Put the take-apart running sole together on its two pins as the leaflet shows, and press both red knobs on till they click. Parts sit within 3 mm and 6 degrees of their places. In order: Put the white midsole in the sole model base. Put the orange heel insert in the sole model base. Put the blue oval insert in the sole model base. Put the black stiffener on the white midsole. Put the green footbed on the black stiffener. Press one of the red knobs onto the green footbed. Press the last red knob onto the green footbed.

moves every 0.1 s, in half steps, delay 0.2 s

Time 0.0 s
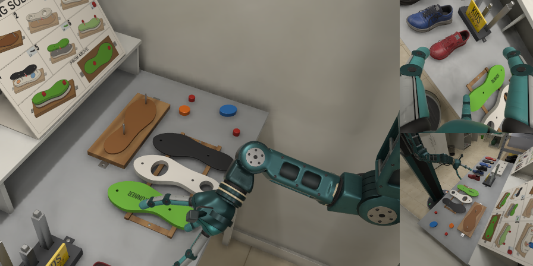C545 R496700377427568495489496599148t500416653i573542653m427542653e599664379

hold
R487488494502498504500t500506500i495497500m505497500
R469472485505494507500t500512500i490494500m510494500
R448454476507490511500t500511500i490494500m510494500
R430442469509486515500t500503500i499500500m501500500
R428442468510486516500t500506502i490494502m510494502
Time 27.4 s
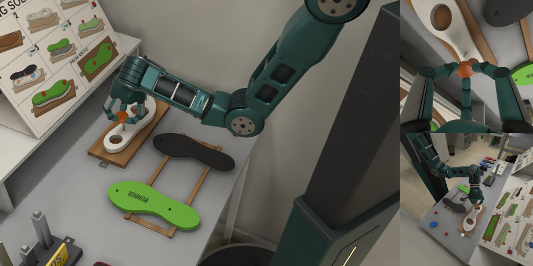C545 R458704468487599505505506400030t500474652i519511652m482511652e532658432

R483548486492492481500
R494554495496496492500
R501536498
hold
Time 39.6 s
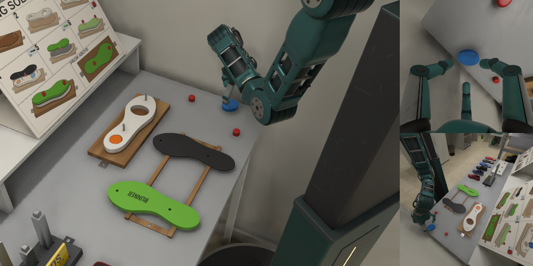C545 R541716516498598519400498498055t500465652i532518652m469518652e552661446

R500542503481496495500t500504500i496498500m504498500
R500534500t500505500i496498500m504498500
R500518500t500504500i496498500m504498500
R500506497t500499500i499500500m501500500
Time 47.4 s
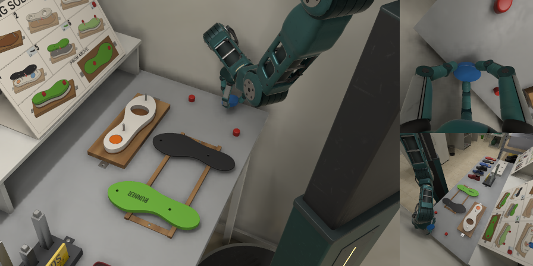C545 R541719517500600507400500492043t500471652i525515652m473515652e550659451

R487468494527474504500
R482472493527476504500
R479476494529476503500
R478478492529476503500
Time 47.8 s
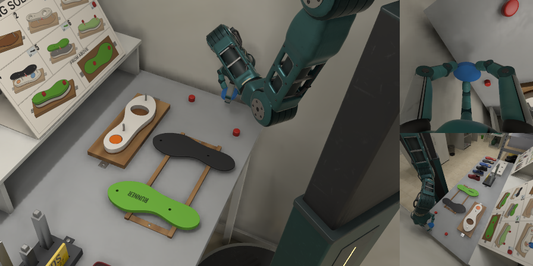C545 R538713516495597524403501475043t500471652i525515652m473515652e555663438

R476480491529476503500
R475482490530476504500
R473484489530476504500
R472488490529476503500
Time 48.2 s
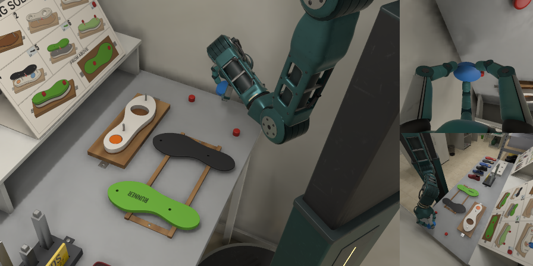C545 R533708515487590542409507458043t500471652i525515652m473515652e561664427

R472490490529476503500
R469492490529476503500
R468494489530476501500
R468494489530476501500
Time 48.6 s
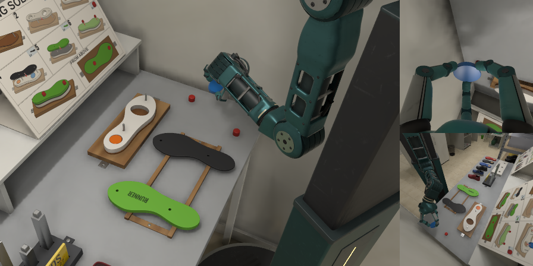C545 R527705513477579557418516445043t500471652i525515652m473515652e568663418

R465496489528476500500
R462498490525474497500
R459498487525472495500
R457498486522470492500
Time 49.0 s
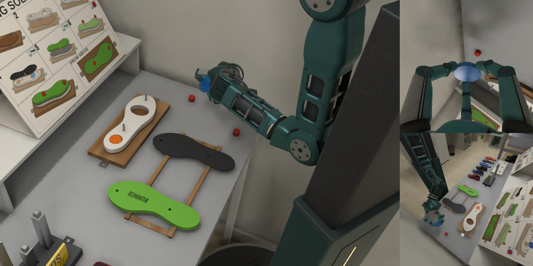C545 R519703511466566567429529436043t500471652i525515652m473515652e573663415

R453500488517470488500
R452500489514470486500
R452500489510470482500
R455504489505470478500
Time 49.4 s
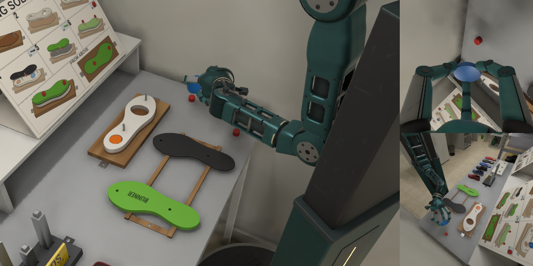C545 R509703509456559568447544428043t500471652i525515652m473515652e574662415

R456504490500470477500
R458502492496472476500
R461500491495474475500
R462502493492474475500i480490491m519490492
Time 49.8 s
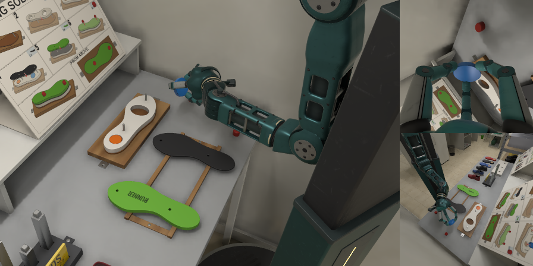C545 R499704506452565559472552420043t500471652i525515652m473515652e572663418

R464500494490474474500i480490491
R467500493489476473500i480490491
R467500493486476473500i480490491m519490492
R468502492486476473500i480490491m519490492
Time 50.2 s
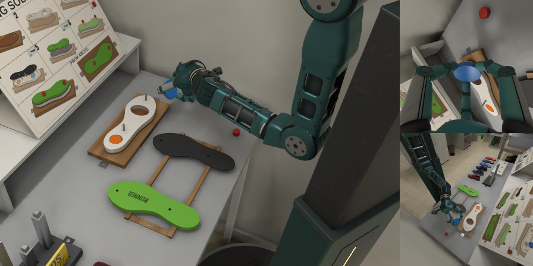C545 R490704504456578544500549413043t500471652i525515652m473516652e566664422

R469502493486476473500i480490491m519490492
R469504493486476473500i480490491m519490492
R468504495485476475500i480490491m519490492
R468504495485476475500i480490491m519490492
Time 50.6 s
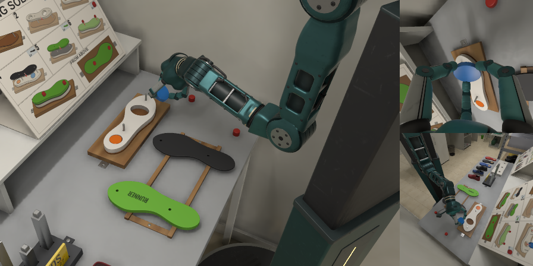C545 R484705502465589530521539410043t500471652i525515652m473516652e558664429

R470504496485474477500i480490491m519490492
R469504493485474477500i480490491m519490492
R469504493485474477500i480491491m519490492
R467506493485474477500i480491491m519490492
